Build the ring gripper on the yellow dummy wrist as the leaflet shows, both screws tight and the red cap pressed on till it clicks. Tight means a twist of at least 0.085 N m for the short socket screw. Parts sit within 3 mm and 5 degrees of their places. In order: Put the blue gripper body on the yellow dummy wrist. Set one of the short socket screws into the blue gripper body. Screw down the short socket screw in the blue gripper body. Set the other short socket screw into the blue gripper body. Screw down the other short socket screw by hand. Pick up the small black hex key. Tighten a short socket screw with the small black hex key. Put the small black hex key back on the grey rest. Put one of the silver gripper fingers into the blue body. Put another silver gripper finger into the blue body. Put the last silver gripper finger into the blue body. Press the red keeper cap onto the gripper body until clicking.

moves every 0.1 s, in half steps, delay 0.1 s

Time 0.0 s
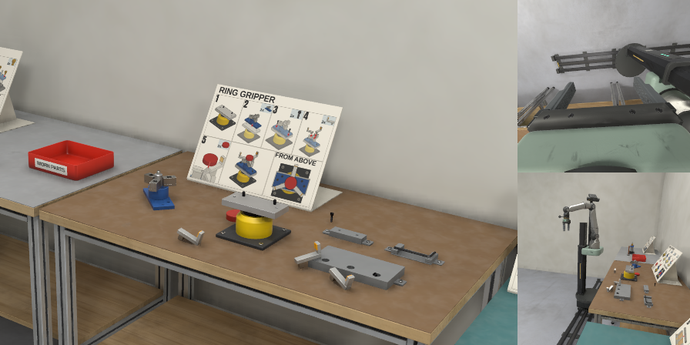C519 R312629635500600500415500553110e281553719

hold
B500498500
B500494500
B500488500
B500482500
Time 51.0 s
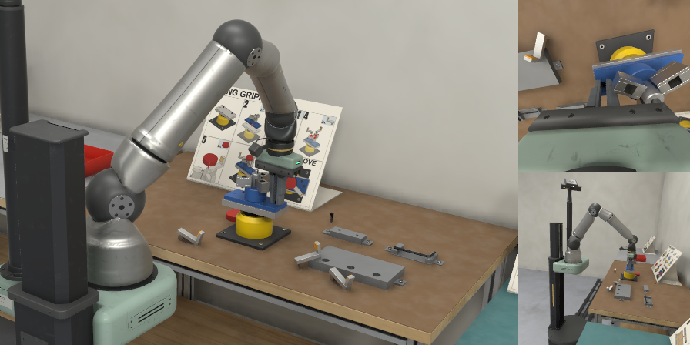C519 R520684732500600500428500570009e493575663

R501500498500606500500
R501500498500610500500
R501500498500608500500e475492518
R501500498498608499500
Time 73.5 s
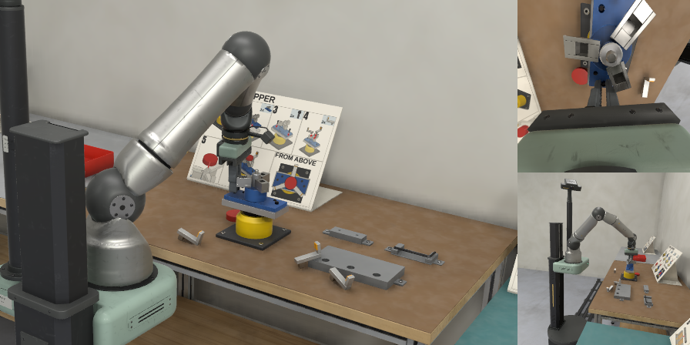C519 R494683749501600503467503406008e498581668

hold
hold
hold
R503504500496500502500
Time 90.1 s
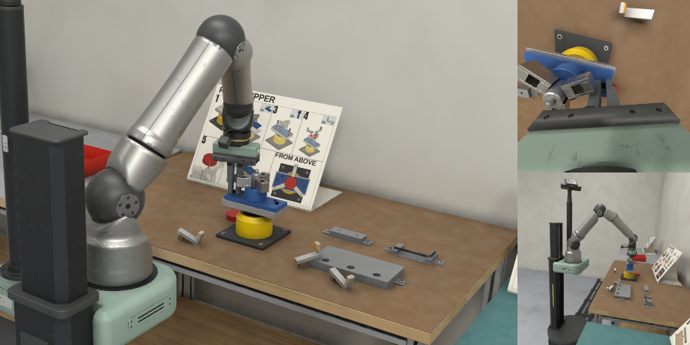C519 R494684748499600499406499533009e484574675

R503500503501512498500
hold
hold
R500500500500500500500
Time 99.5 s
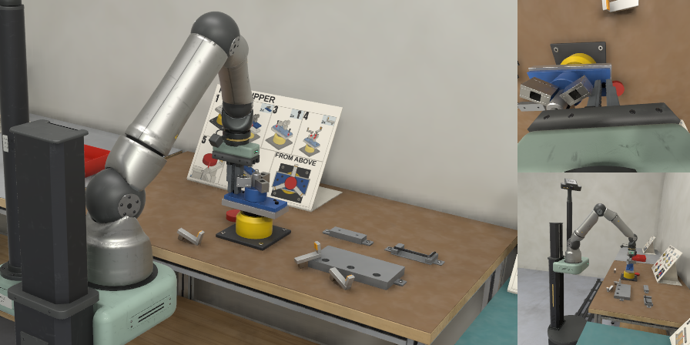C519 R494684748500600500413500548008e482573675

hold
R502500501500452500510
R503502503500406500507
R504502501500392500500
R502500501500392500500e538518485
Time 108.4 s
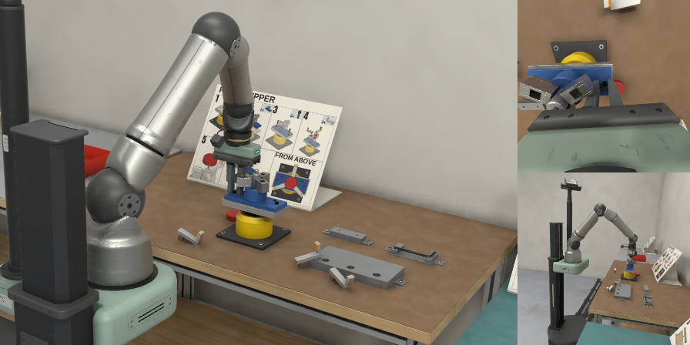C519 R494684749500600500412500548015e483574675

hold
R500480500
R500458500
R501432498
R508412496500496500497
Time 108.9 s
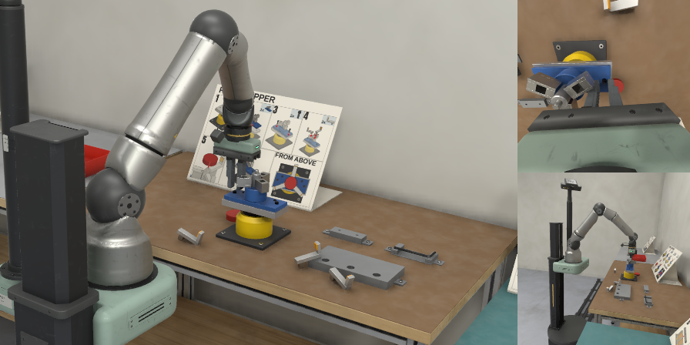C519 R494678749500600500412500547015e480570672

R527404489503488497500
R548412479505482497500
R571442470507472495500e506484451
R593476462509464492500e520494452
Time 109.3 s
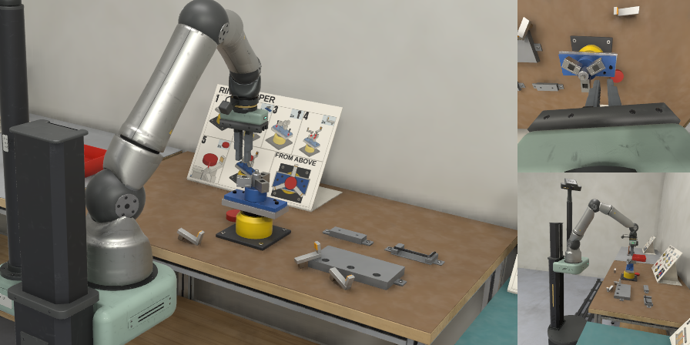C519 R500660746502600503408500540012e477565665

R602506459510462490500e530502457
R601526458509460489500e537508463
R601536458508460486500e540514466
R598536458508462486500
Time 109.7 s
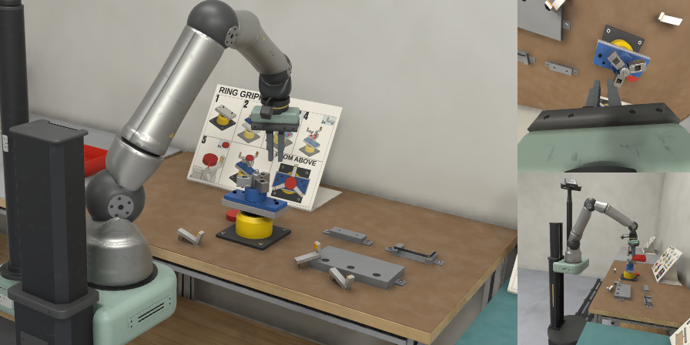C519 R524660736507599512401506509012e486566653

R596536457508462486500
R599538459507462485500
R599538459507462485500
R598536458505462484500
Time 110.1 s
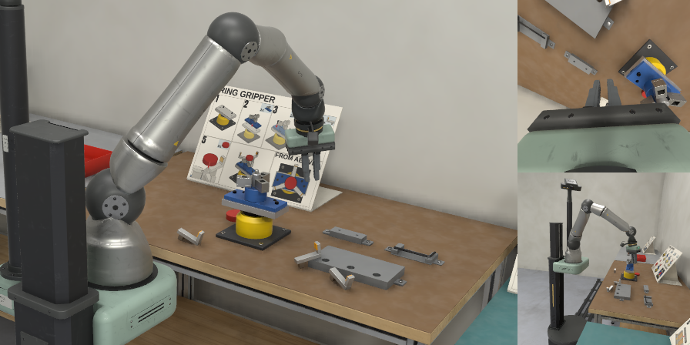C519 R546669727513597521403517480012e497572646

R599536457507464482500
R599536459505464481500e557548451
R598536458505464481500
R598536458505464481500
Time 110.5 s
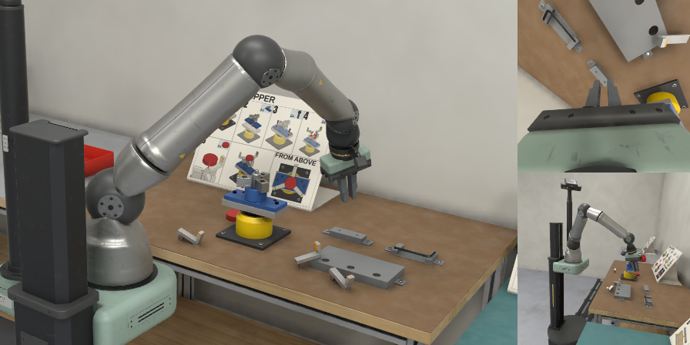C519 R568677718518594529416530455012e509583635

R597536460504464480500
R598540461503464477500
R596544464503466477500
R592546469504470480500
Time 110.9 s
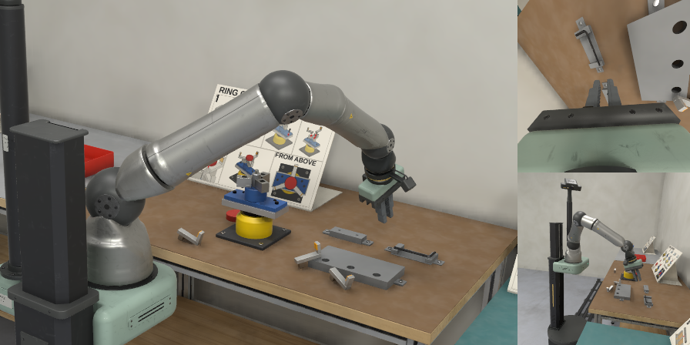C519 R590685709523590537437543435012e520599626

R575546483503478484500
R555542493500484487500
R532530502
R516522505500498497500
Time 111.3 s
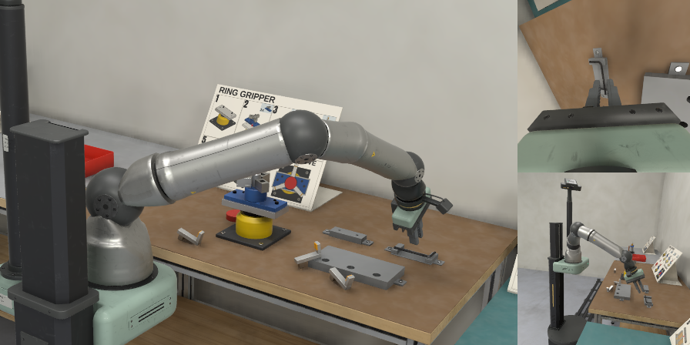C519 R604695706526587542453549427012e526612624

R505512507
R501506506
hold
R500500500
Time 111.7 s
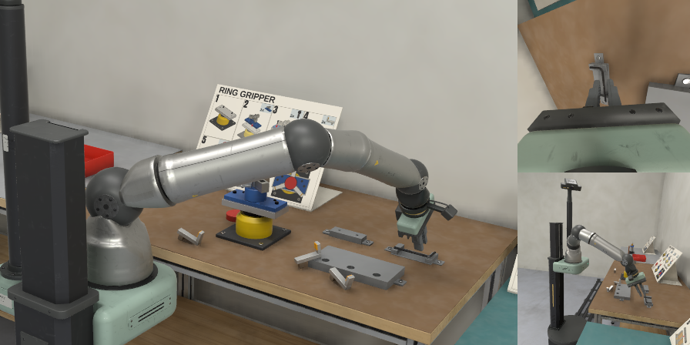C519 R606697707527587542453550427012e527614625

hold
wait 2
R505512509500498500500
R509526518
R511536522
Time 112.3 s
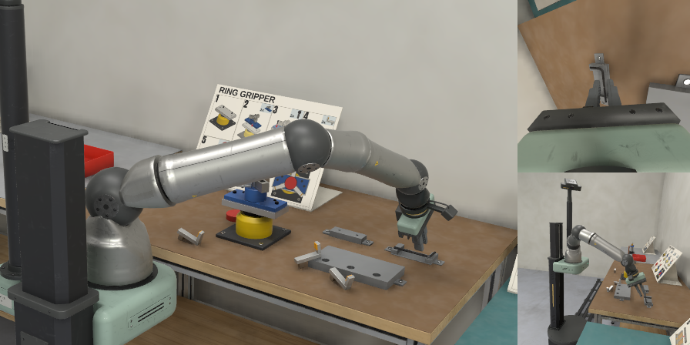C519 R606698707527587542454550427012e528615626

R512534517
R508526512
R505516507
R502508504
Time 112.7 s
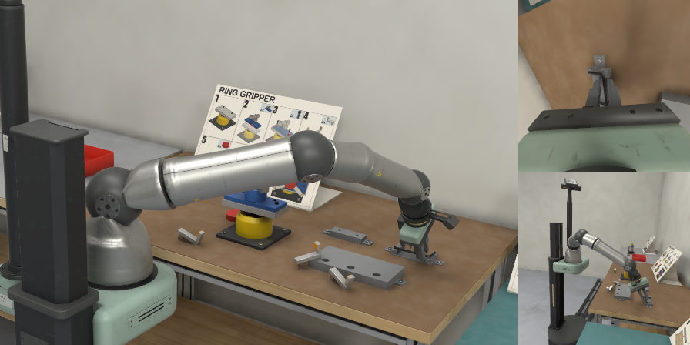C519 R608705711526587542454550426012e530621630

R502506504
hold
hold
R500500500500500500488
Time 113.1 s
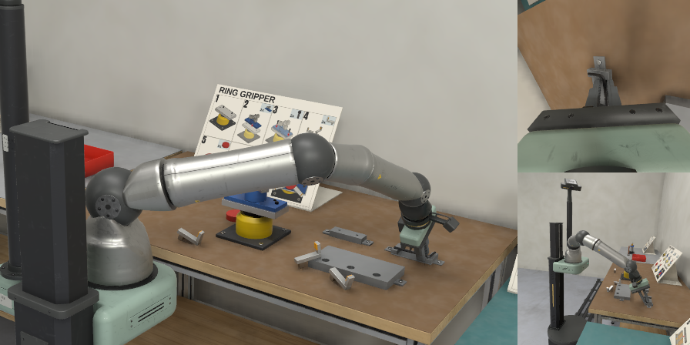C519 R609707712527587542454550427012e530622631

hold
hold
hold
hold
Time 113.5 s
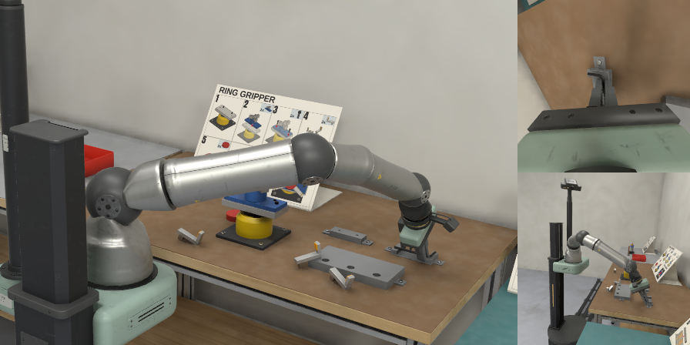C519 R609707712527587542454550427004e530622631

hold
R500478500
R497456500
R479432501499500502500
R457420506496500502500e476432488
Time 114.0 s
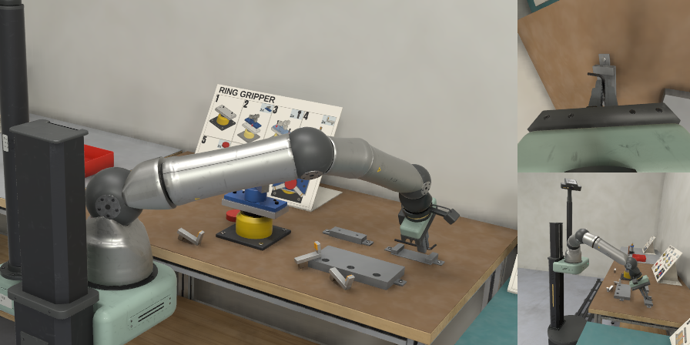C519 R608700712526587542454550426004e529619631

R432422512493500505500
R413436515492500507500
R401450515489500507500
R393460514488498508500
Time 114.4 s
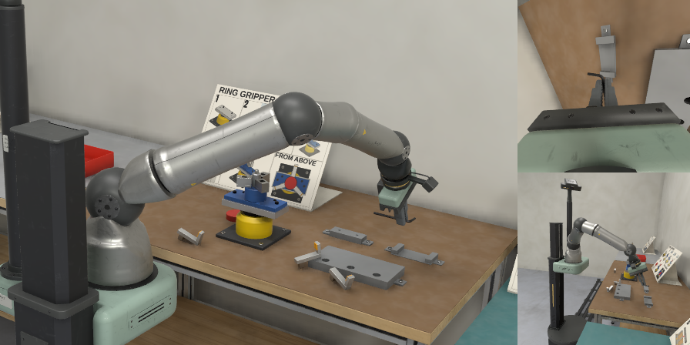C519 R592684714524589537452545424004e522602629

R392466516488498508500
R391468517488500508500
R388470518488500508500
R388470518491500508500
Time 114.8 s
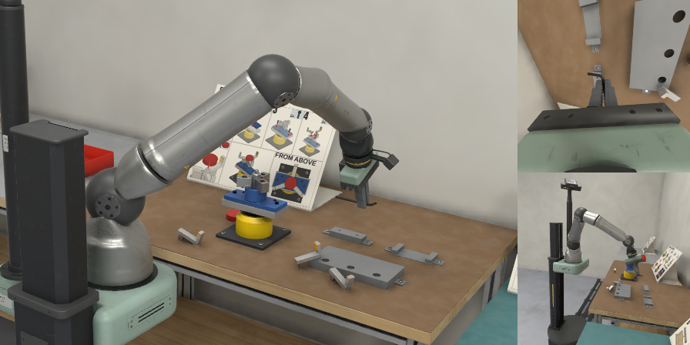C519 R565676718519594528450534420004e508582633

R391468517491500508500e452452512
R391468517488500508500e453458514
R391470517488498508500
R391468517488498508500
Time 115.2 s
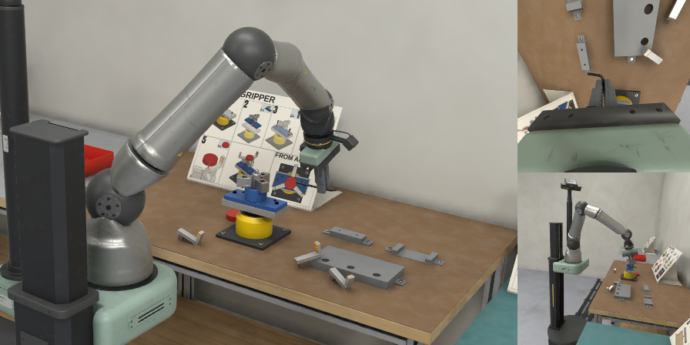C519 R541669722514597521449525418004e497572637

R388468518488500508500
R390468519489500507500
R391468517489500507500
R391468517490500510500
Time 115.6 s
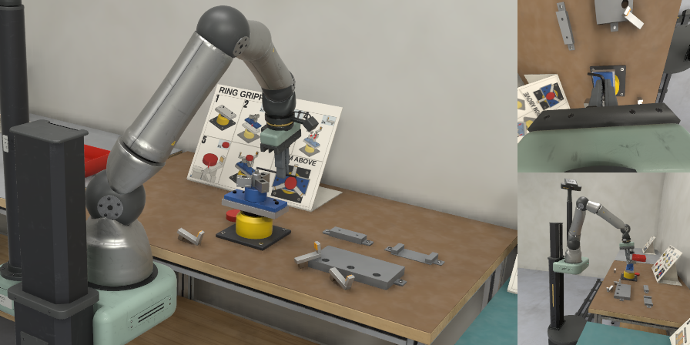C519 R520663725510599514448517416004e488565640

R391470517490500510500
R389474516488500508500e465484518
R388484518489498507500e472490521
R392502519489498507500e483496527
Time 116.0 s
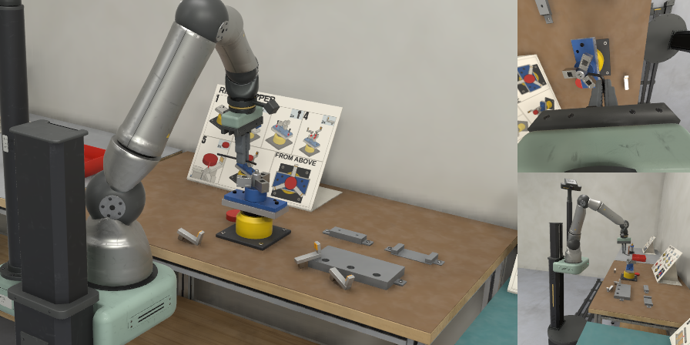C519 R492656729504600505447506415004e476560645

R415540513492500507500
R444578509493500505500
R477600507
R497604510
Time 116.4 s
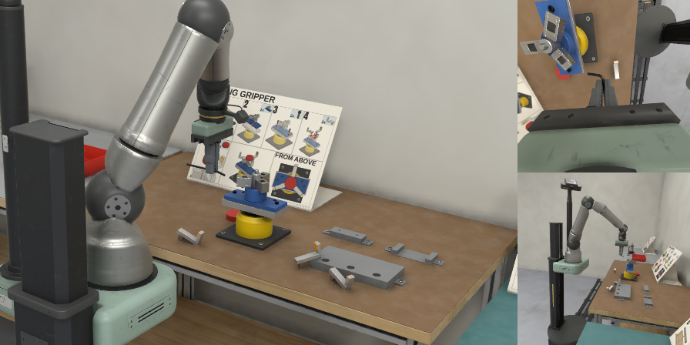C519 R479671731500600499447500415004e480564655

R509588518
R516564525
R517534524
R513512518
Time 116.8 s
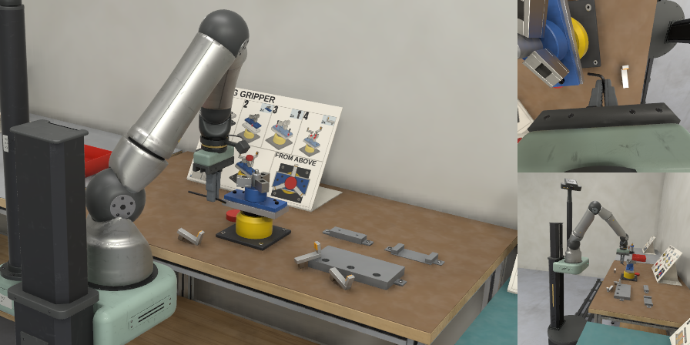C519 R482686736500600500447500415004e488572665

R509498515
R508494512
R508490512
R512488514
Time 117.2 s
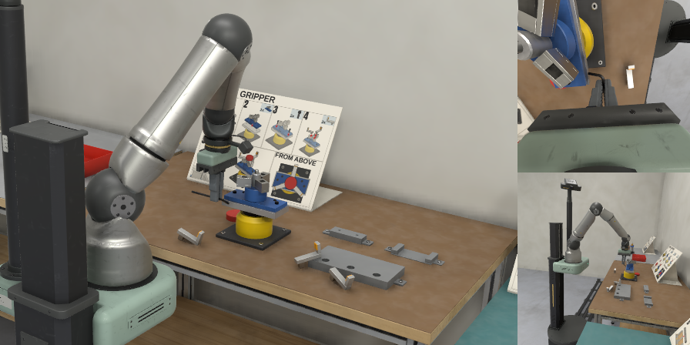C519 R483685738499600499447499415004e489573666

R512490517
R510492516
R508492512
R507490511
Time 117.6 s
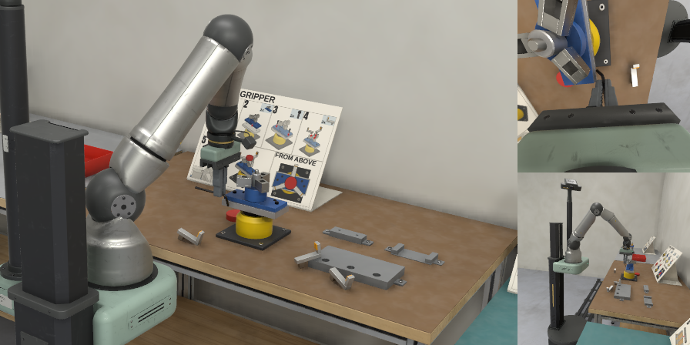C519 R485683741500600500447500415004e489573666

R504486508e505502497
R502478504
R502460504500496500500
R500448510500490500500
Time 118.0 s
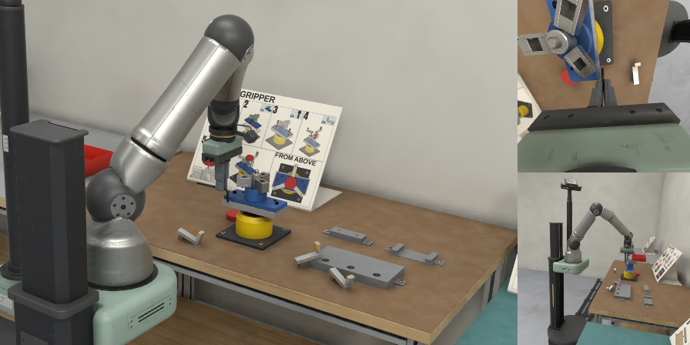C519 R486678742500600500449500414004e489572665

R501464527500476500500
R505488542500466500500
R505502538499472502500
R502502522500484500500
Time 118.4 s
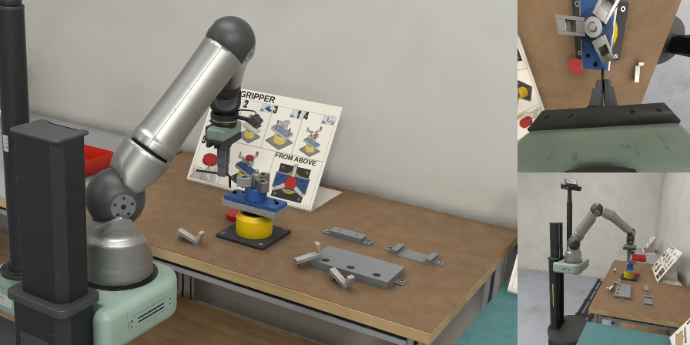C519 R486673749500600499466499406004e491575668

R503500513501490498500
hold
R500500503
hold
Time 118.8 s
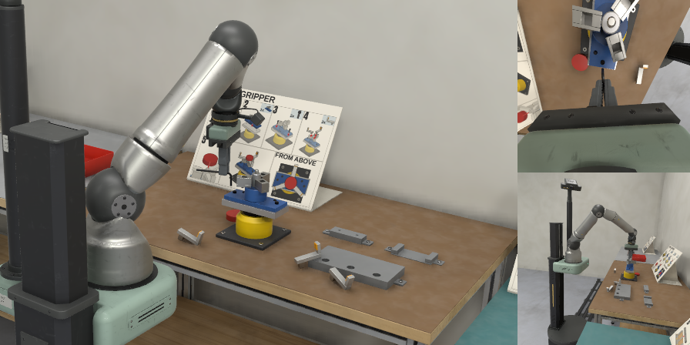C519 R487673751500600500471500404004e492576669

hold
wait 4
R510504498499500502500
R517508495499500504500
R515510494
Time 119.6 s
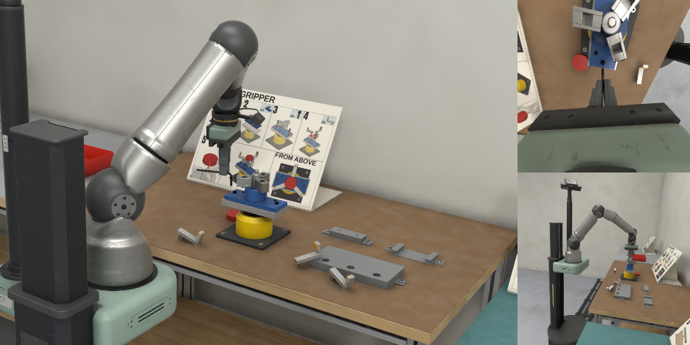C519 R488674751500600499471499404004e493577669

R508508496
R503506500
R502504501
R500502500
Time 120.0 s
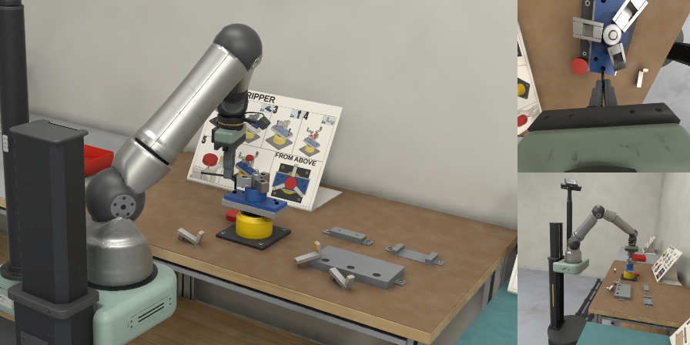C519 R490675750499600499471499404004e494578669

hold
hold
R498502499500502500500
R498506499500504500500
R499506502500506500500
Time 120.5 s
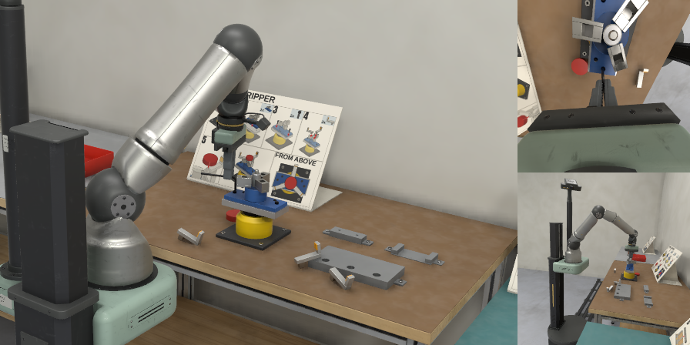C519 R490676750499600499470499405004e494578669

R500506503500510500500
R500508503499518502500
R500508503499524502500
R502506504500526500500
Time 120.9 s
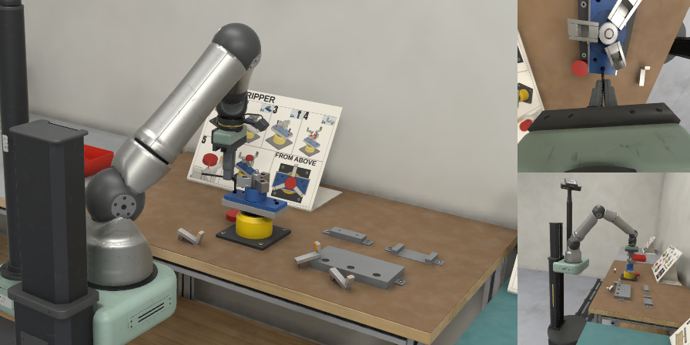C519 R489676751499600499460499408004e493578670

R503506503500526500500
R503506503500520500500
R502506501500514500500
R502504501500510500500
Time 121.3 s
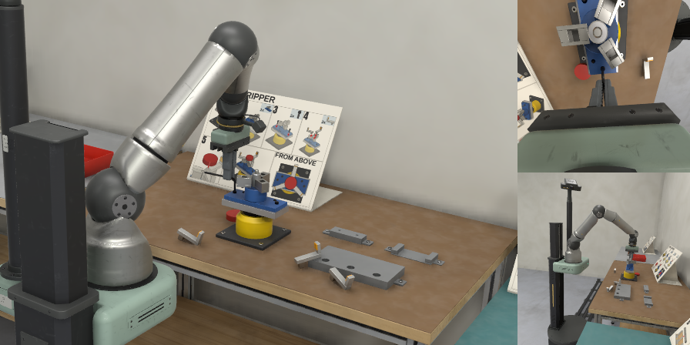C519 R490676752499600500445499416004e491577671

R503504500499508502500
R503504500499510502500
R503504500500512500500
R503502503500516500500e502502501
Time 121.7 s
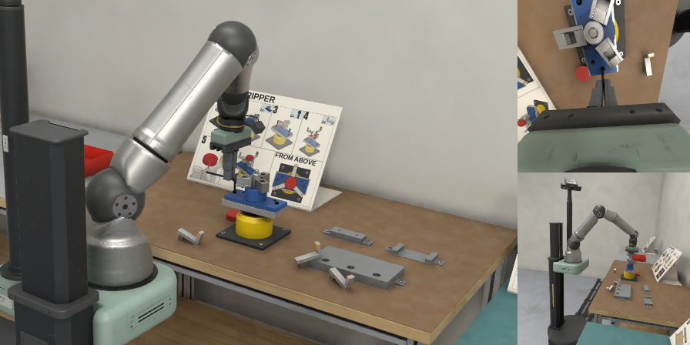C519 R490677752498600500439499421004e491577671

R503500503500524500500
R505500504500528500500
R503500503500526500500
R506502502498526499500
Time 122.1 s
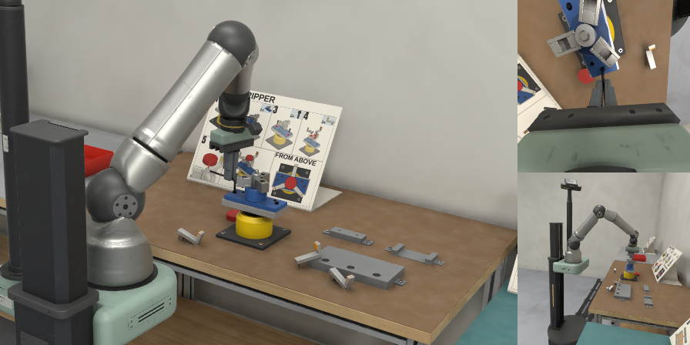C519 R491677752498600500428498431004e490577672

R500500500500500500500
hold
hold
hold
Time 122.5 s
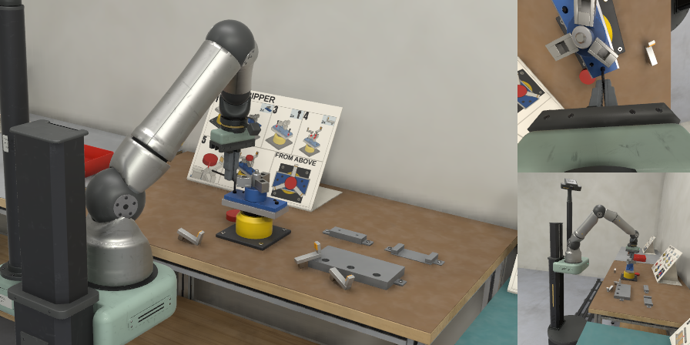C519 R491677753497600500425498434004e490577672

hold
R500500500500502500500
R500500500500508500500
R500502500498514499500
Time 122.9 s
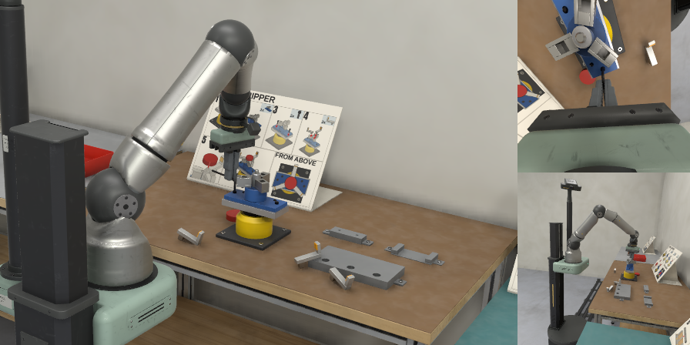C519 R491677753498600500424498435004e490576672

R500502500498516499500
R500502500500514500500
R500502500500510500500
hold
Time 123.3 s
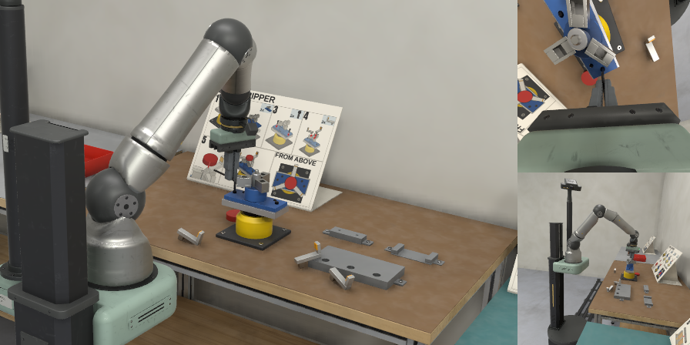C519 R491677753498600501419499442004e489576672

R498502499
hold
hold
R498502499497498500500
R497502497497492500500
